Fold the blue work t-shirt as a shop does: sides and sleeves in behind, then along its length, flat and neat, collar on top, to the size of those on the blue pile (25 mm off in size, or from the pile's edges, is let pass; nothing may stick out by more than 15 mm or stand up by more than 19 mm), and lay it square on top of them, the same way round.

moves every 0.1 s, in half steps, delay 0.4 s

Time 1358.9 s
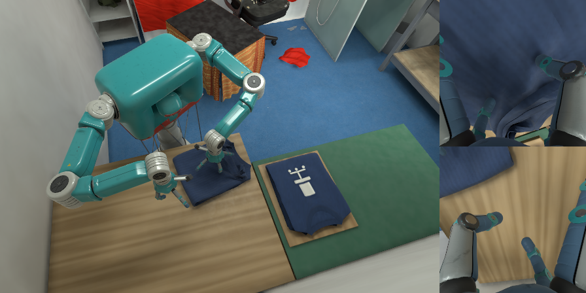C560 R452726332500600500436500423040t500474623i597500608m500527623r404500608e382685317 L496772383500600500456500590078t500546623i596500608m500454623r404500609e537699439

L502498502
L503500504
L507500505
L509500505
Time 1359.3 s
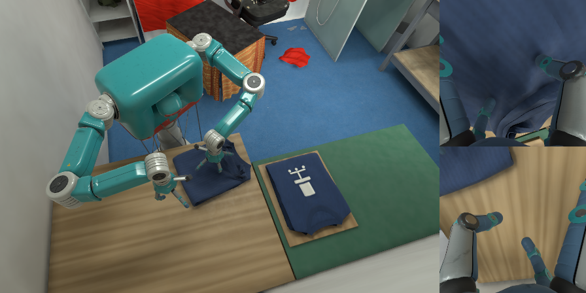C560 R452726331500600500436500423040t500474623i597500608m500527623r404500608e382685317 L495772383500600500456500590078t500546623i596500608m500454623r404500609e537699439

L509500507
L509502507
L509502507502500500500
L509500505
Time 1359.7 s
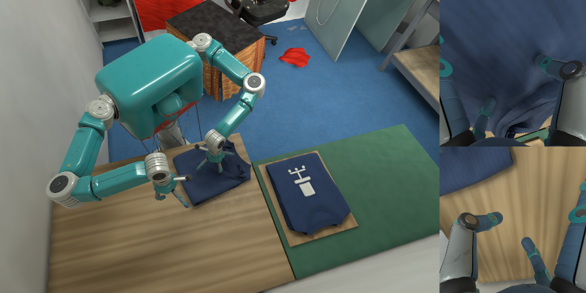C560 R452726331500600500436500423040t500474623i597500608m500527623r404500608e382685317 L496772384500600500456500590078t500546623i596500608m500454623r404500609e538699440

L509500505
L509500507
L507500507
L507500507
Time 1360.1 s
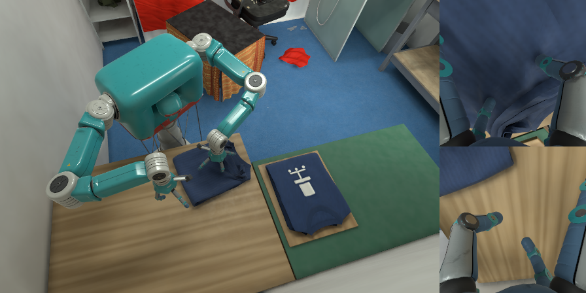C560 R452726332500600500436500423040t500474623i597500608m500527623r404500608e382685317 L499773385500600500456500590078t500546623i596500608m500454623r404500609e539699441

L509500507
L509498505
L509498505
L509500507
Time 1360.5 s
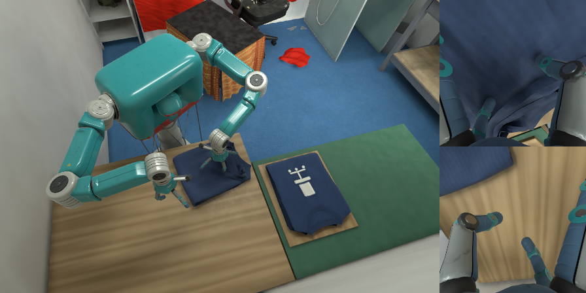C560 R452726332500600500436500423040t500474623i597500608m500527623r404500608e382685317 L501773386500600501456499590078t500546623i596500608m500454623r404500609e540699442

L509500507
L509498505
L509498505
L509500507
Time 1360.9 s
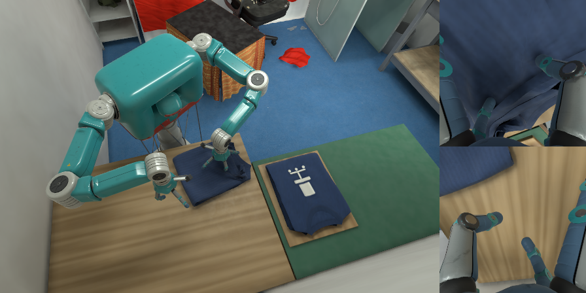C560 R452726331500600500436500423040t500474623i597500608m500527623r404500608e382685317 L503774387500600501456499590078t500546623i596500608m500454623r404500609e542699444

L509500507
L509498505
L509498505
L509498507
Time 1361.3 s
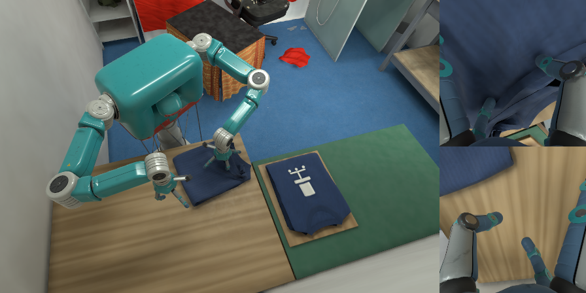C560 R452726331500600500436500423040t500474623i597500608m500527623r404500608e382685317 L505774388500600501456499590078t500546623i596500608m500454623r404500609e543699446

L509498507
L509498507
L509498507
L509498507
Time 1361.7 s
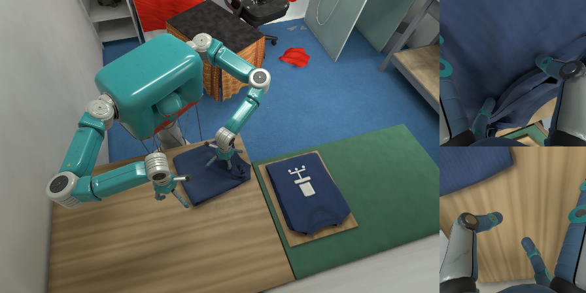C560 R452726331500600500436500423040t500474623i597500608m500527623r404500608e382685317 L507775389500600501456499590078t500546623i596500608m500454623r404500609e544699447

L509498505
L509498505
L509498507
L509498507
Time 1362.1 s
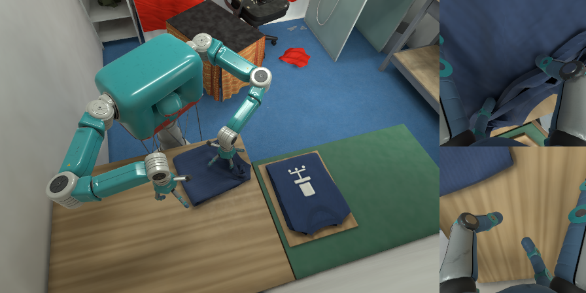C560 R452726331500600500436500423040t500474623i597500608m500527623r404500608e382685317 L510775390500600501456499590078t500546623i596500608m500454623r404500609e545699449

L509498507
L509498507
L509498505
L509498505
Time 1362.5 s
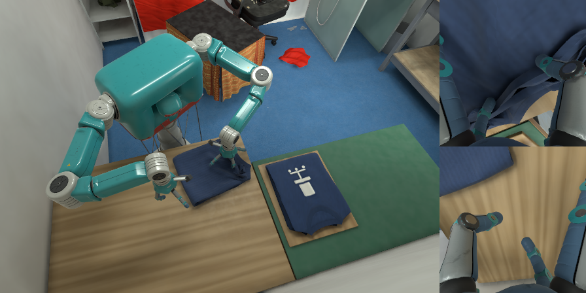C560 R452726331500600500436500423040t500474623i597500608m500527623r404500608e382685317 L512775391500600501456499590078t500546623i596500608m500454623r404500609e547699450

L509496507
L509496507
L509498507
L509498505
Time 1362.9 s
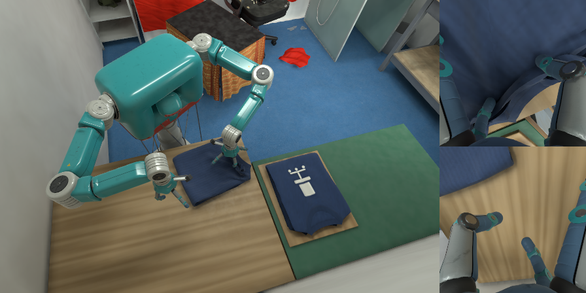C560 R452726331500600500436500423040t500474623i597500608m500527623r404500608e382685317 L514775392500600501456499590078t500546623i596500608m500454623r404500609e548699452

L509498505
L509498507
L509498507
L509496507
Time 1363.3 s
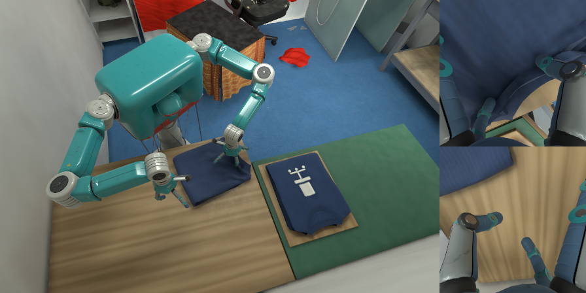C560 R452726331500600500436500423040t500474623i597500608m500527623r404500608e382685317 L516775394500600501456499590078t500546623i596500608m500454623r404500609e549699454

L509496507
L509498507
L509498505
L509498505
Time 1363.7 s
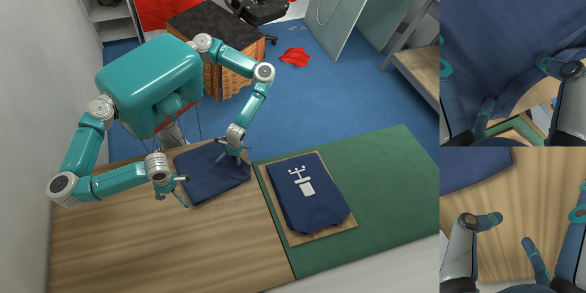C560 R452726331500600500436500423040t500474623i597500608m500527623r404500608e382685317 L519775395500600501456499590078t500546623i596500608m500454623r404500609e550698455

L509498507
L509498507
L509498507
L509498507
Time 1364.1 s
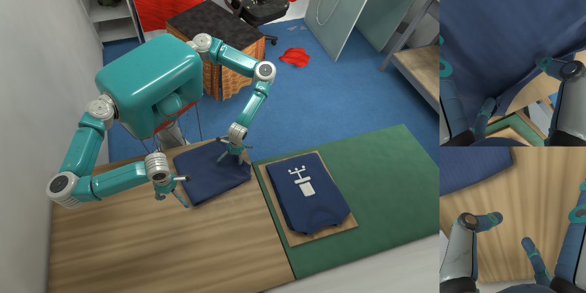C560 R452726331500600500436500423040t500474623i597500608m500527623r404500608e382685317 L521775396500600501456499590078t500546623i596500608m500454623r404500609e551698457

L509498507
L509498507
L509498505
L509498505
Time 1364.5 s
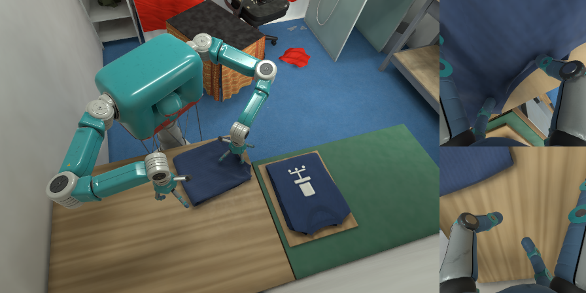C560 R452726331500600500436500423040t500474623i597500608m500527623r404500608e382685317 L523775397500600501456499590078t500546623i596500608m500454623r404500609e552698459

L509498507
L509498507
L509496505
L509496505
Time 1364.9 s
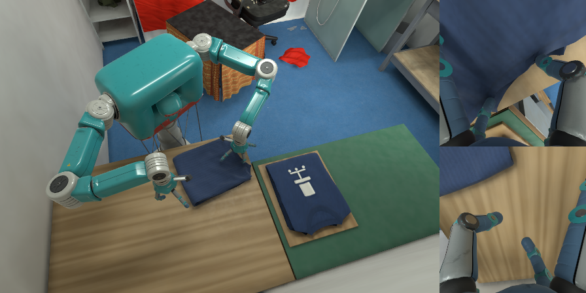C560 R452726331500600500436500423040t500474623i597500608m500527623r404500608e382685317 L525775398500600501456499590078t500546623i596500608m500454623r404500609e552698460

L509498507
L509498507
L509498505
L507498503
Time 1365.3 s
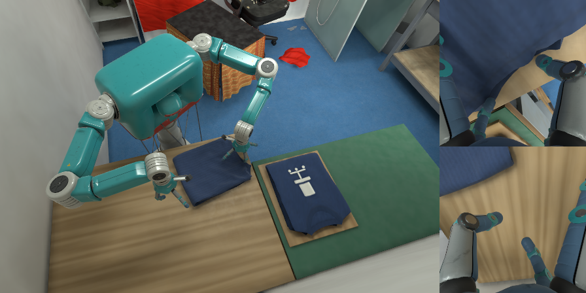C560 R452726331500600500436500423040t500474623i597500608m500527623r404500608e382685317 L527776399500600501456499590078t500546623i596500608m500454623r404500609e553698462

L503496504
L501496504
hold
hold
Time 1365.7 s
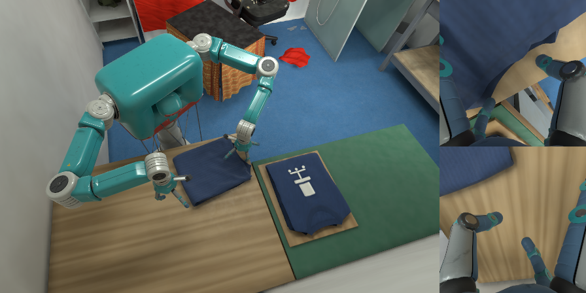C560 R452726331500600500436500423040t500474623i597500608m500527623r404500608e382685317 L530776400500600501456499590078t500546623i596500608m500454623r404500609e554698463

R496496499 L500492500
R491496497500498500500 L498486498
R485496496500496500500 L496474499
R479498493500496500500 L493466497
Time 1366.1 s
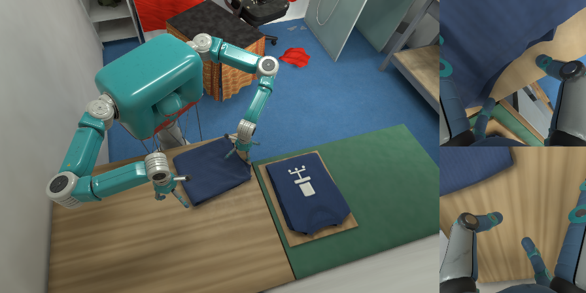C560 R452726331500600500436500423040t500474623i597500608m500527623r404500608e382685317 L530776401500600501456499590078t500546623i596500608m500454623r404500609e554697464

R470498490500494500500 L491462493
R464496487500492500500 L484464490498500500500
R459496484500492500500 L476474485
R459498484502492500500 L469484482
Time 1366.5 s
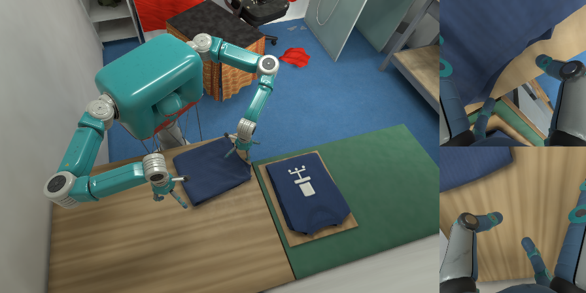C560 R450726330500600500438500422040t500474623i597500608m500527623r404500608e380684318 L530772400500600501456500590078t500546623i596500608m500454623r404500609e554696464

R459498484502492500500 L460488478
R457496484500492500500 L451490473
R457496484500492500500 L445492472
R459498484500492500500 L443494470
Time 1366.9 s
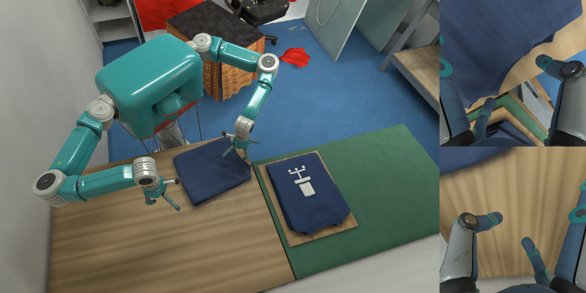C560 R442726327500600500442500418040t500474623i597500608m500527623r404500608e372684319 L526766397500600500456500590078t500546623i596500608m500454623r404500609e554693462

R459496484500492500500 L445496470500500498500
R459496484500492502500 L447496474
R459498484500492502500 L448500475
R459498484500492500500 L452504477
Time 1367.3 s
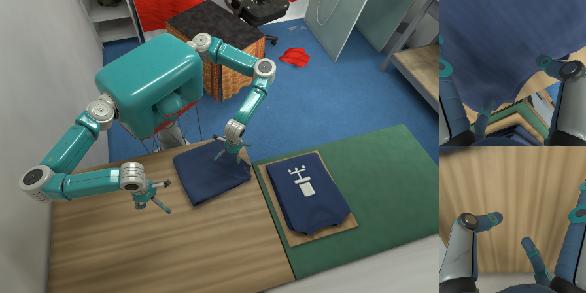C560 R432726323501600500448501415040t500474623i597500608m500527623r404500608e360681322 L514764390500600500456500590078t500546623i596500608m500454623r404500609e548693452

R459496484500492500500 L454510479
R461496486500494500500 L457514480
R468498489500494500500 L465514485
R476498491500494500500 L474512490
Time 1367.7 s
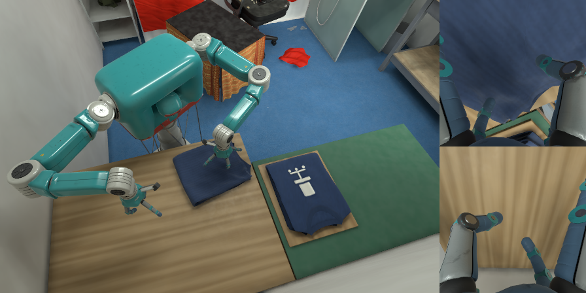C560 R423726319500600500453500412040t500474623i597500608m500527623r404500608e351678326 L502765384500600500456500590078t500546623i596500608m500454623r404500609e541694443

R485496494 L481508493
R490496498 L487504496
hold
hold
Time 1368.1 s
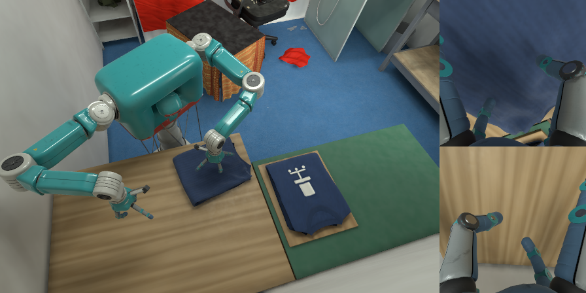C560 R417725316500600500457500410040t500474623i597500608m500527623r404500608e346676329 L495768381500600500456500590078t500546623i596500608m500454623r404500609e537697438

hold
hold
hold
Lt500504501i497500503m500496501r503500502
Lt500513502i490500508m500487502r510500508
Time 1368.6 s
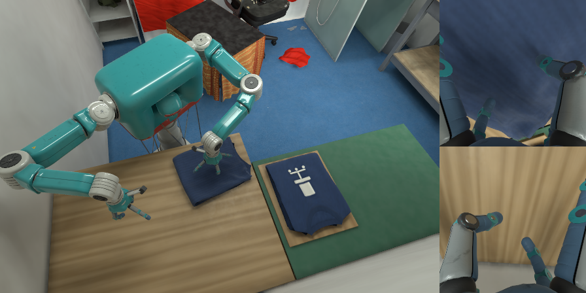C560 R415725315500600500458500409040t500474623i597500608m500527623r404500608e344675330 L493769380500600500456500590078t500546623i596500608m500454623r404500609e535698436

Lt500521501i482500512m500479500r518500511
Lt500519500i480500512m500478499r518500511
Lt500512499i485500508m500485498r513500506
Lt500507499r506500502
Lt500503499r500500499
R498498500 Lt500502499r498500498
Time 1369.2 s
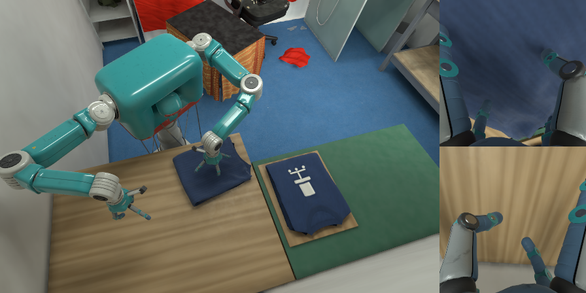C560 R415725315500600500458500409040t500474623i597500608m500527623r404500608e344675330 L493769380500600500456500590102t500559625i588500615m500443625r414500617e535698436

L498498500t500496499i495500500m500504499r501500497
L498502500i495500500m500504500r501500497
L498504500t500496500i496500500
L498506502m500501500
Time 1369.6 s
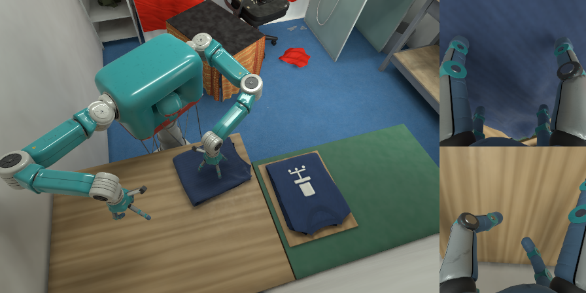C560 R415725315500600500458500409040t500474623i597500608m500527623r404500608e344675330 L493769380500600500456500590126t500572624i573500623m500428623r431500626e535698436

L498508502t500495502i492500502m500508502r503500502
L498508500t500500501i499500500m500501500r499500500
L500506500t500501499
L498506502t500502499i503500499m500497499
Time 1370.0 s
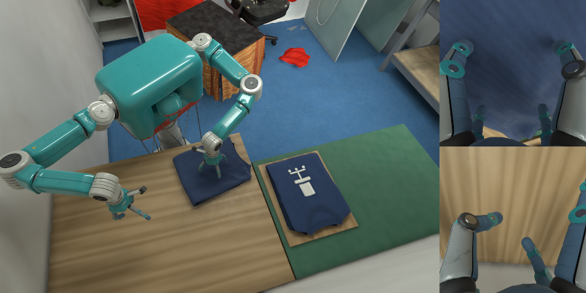C560 R415725315500600500458500409040t500474623i597500608m500527623r404500608e344675330 L493770380500600500456500590123t500568623i568500623m500432623r434500624e534698436

L498506502
L498506500
L500506500
L500506502
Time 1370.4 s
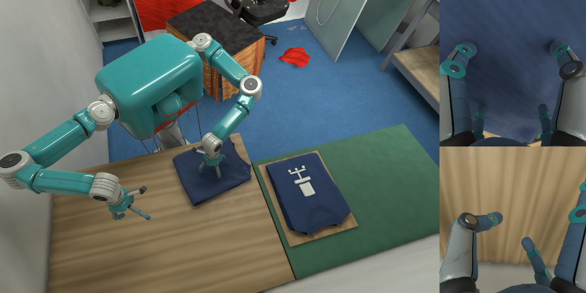C560 R415725315500600500458500409040t500474623i597500608m500527623r404500608e344675330 L493772380500600500456500590119t500567624i565500624m500435624r433500624e534699436

L498506502
L498508500
L500508500
L500506500
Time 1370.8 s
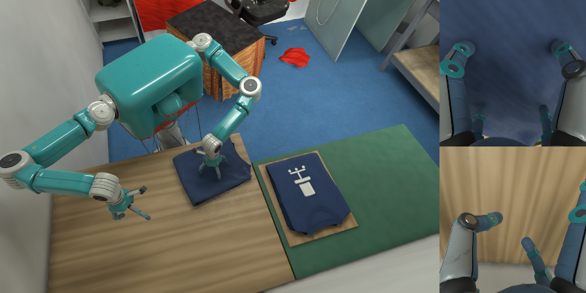C560 R415725315500600500458500409040t500474623i597500608m500527623r404500608e344675330 L493774380500600500456500590121t500568623i567500623m500433623r432500624e534701436

L498506502
L498504502
L500498500
hold
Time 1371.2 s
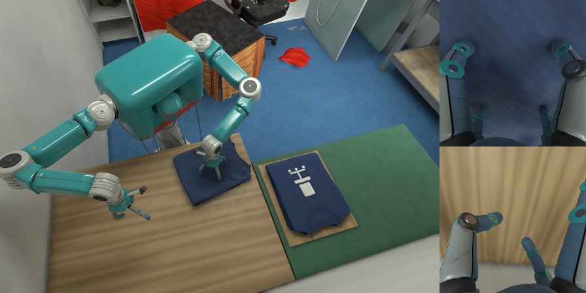C560 R415725315500600500458500409040t500474623i597500608m500527623r404500608e344675330 L493776380500600500456500590121t500568623i567500623m500433623r432500624e533702436

Li501500500
Lt500499500
hold
hold
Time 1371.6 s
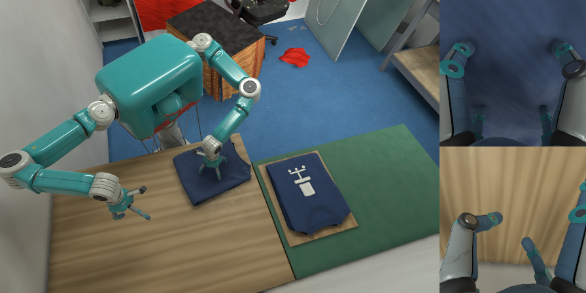C560 R415725315500600500458500409040t500474623i597500608m500527623r404500608e344675330 L493777380500600500456500590122t500568623i567500623m500433623r432500624e533702436

Lt500499500
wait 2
L498500502
Li500500499
hold
L500502500t500499500
hold
Li500500501
Lt500498501
L498502502
Lm500499500
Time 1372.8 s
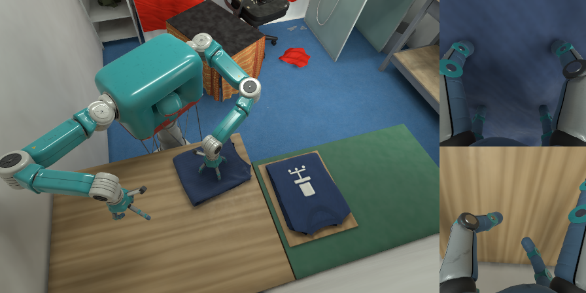C560 R415725315500600500458500409040t500474623i597500608m500527623r404500608e344675330 L493777380500600500456500590121t500568623i568500623m500433623r432500624e533702436

hold
hold
L500502500
hold
Lm500501500
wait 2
L498502500500498502500
L498502500500496502500
L498502500502494500500
L496502501502492500500
L496502499500490500500i500500499
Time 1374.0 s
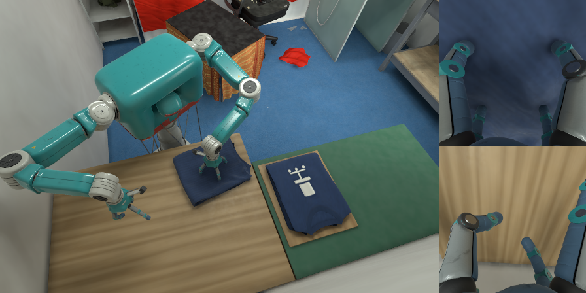C560 R415725315500600500458500409040t500474623i597500608m500527623r404500608e344675330 L493777380500600500456500590121t500568623i568500623m500432623r432500624e533702436

L494502499500488500500
L494502499500486500500
L494502499500484500500m500501501
L494502501500484500500
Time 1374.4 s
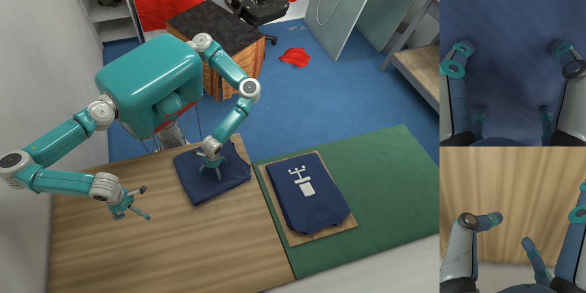C560 R415725315500600500458500409040t500474623i597500608m500527623r404500608e344675330 L493777379500600500452500588121t500567623i567500624m500432623r432500624e533703436

L492502501502482500500
L492502499502482500500
L494502499500482500500
L494502501500482500500m500503501
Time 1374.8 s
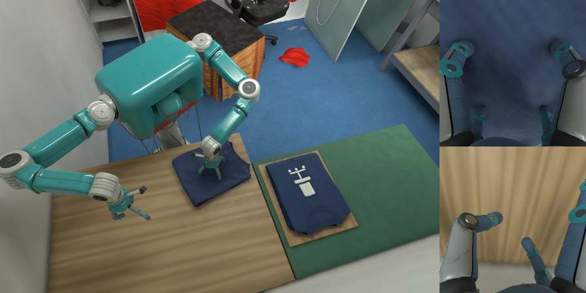C560 R415725315500600500458500409040t500474623i597500608m500527623r404500608e344675330 L492777379500600500444500583121t500567623i567500623m500432623r432500624e532703435

L492502501502482500500t500500501
L492502501502482500500
L492502501500482502500i501500500m500504501
L492502501500482502500i501500501
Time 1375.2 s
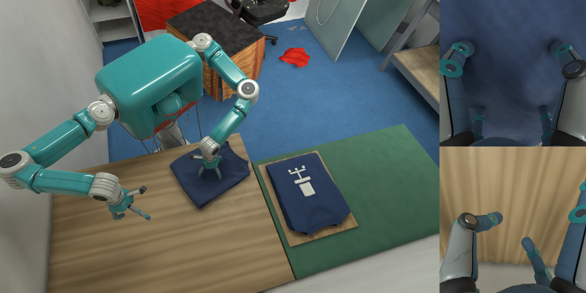C560 R415725315500600500458500409040t500474623i597500608m500527623r404500608e344675330 L490777378500600500435500576122t500567623i567500623m500431623r432500624e531703434

L492502503500482500500t500500499
L490504503500482500500m500504501
L490502503500482500500t500501499
L490502503502482500500
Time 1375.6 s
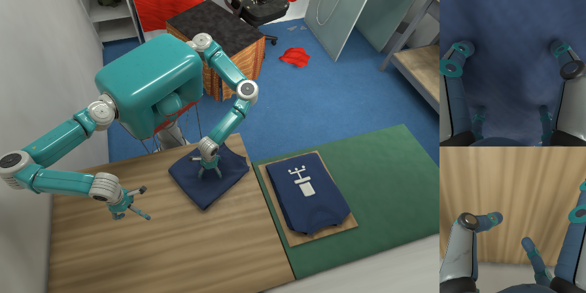C560 R415725315500600500458500409040t500474623i597500608m500527623r404500608e344675330 L489777378500600500426499567122t500567624i567500623m500431623r432500624e531704434

L491502505502482500500
L491502505500482500500
L493502505500484500500
L493502505500484502500
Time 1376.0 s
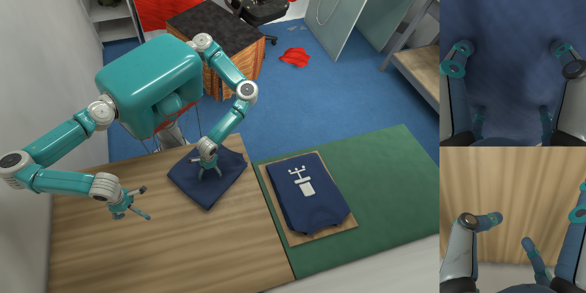C560 R415725315500600500458500409040t500474623i597500608m500527623r404500608e344675330 L488777378500600500418500558121t500567623i568500624m500432623r432500624e530704434

L491502505502486502500i500500499
L493502505502488500500
L495502505500490500500m500504501
L495502505500492500500m500505502
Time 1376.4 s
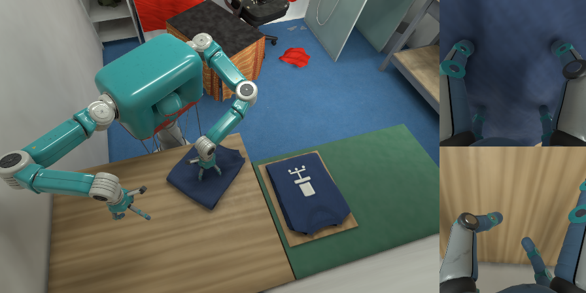C560 R415725315500600500458500409040t500474623i597500608m500527623r404500608e344675330 L486777379500600500412500548122t500568623i568500624m500432623r432500624e530704433

hold
L497502505502496500500
hold
hold
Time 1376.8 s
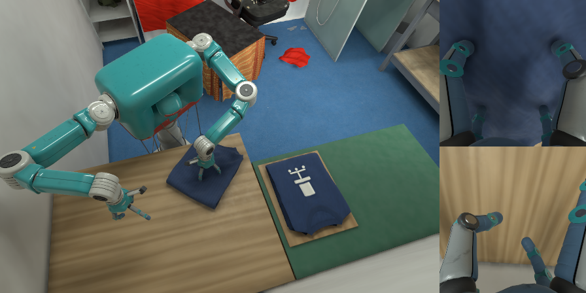C560 R415725315500600500458500409040t500474623i597500608m500527623r404500608e344675330 L485777379500600500408500540122t500568623i568500623m500432623r432500624e529704433

L498502502500498502500
Lt500500501i499500501
hold
hold
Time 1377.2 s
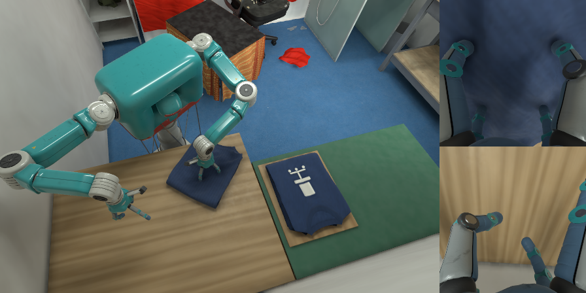C560 R415725315500600500458500409040t500474623i597500608m500527623r404500608e344675330 L485777380500600500407500538121t500568623i568500623m500432623r432500624e529704433

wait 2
Lt500500499m500505501
L496502503
L496502503502496500500
L497502505502494500500
L495502505500492500500
L495502505500490500500
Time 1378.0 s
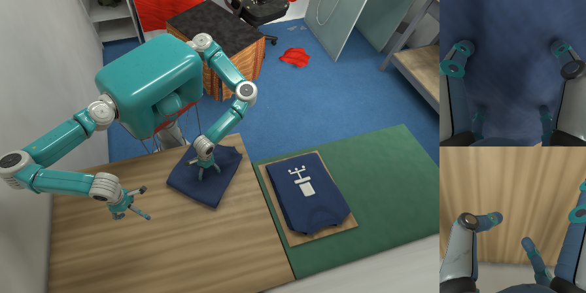C560 R415725315500600500458500409040t500474623i597500608m500527623r404500608e344675330 L484777380500600500407500538121t500567623i567500623m500433623r432500624e529704433

L493502505500488502500t500501500
L491502505500488502500
L491502507502486500500i500500499m500504501
L491502507502484500500
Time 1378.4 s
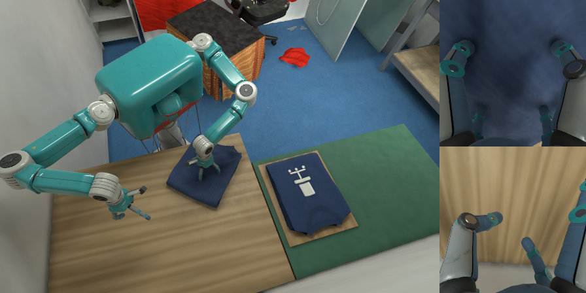C560 R415725315500600500458500409040t500474623i597500608m500527623r404500608e344675330 L484777380500600500406500533120t500567623i567500623m500433623r432500624e529705433

L489502508500484502500
L489502510500484502500m500503501
L491502509502484502500
L491502509502484500500t500500501i500500501
